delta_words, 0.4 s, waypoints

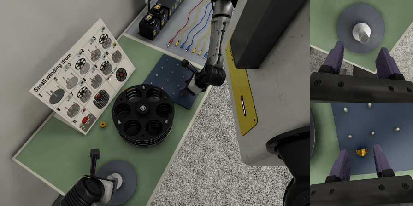R 139 805 504, -46 85 25, 48 0 88, 44. L -172 717 80, 6 95 31, 98 0 -18, 62. Base. Camera 880, -1 89 46, 100 1 0

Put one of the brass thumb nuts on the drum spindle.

R left 7 down 4 away 4 tipnear 17 tipright 31 L right 0 B500500500
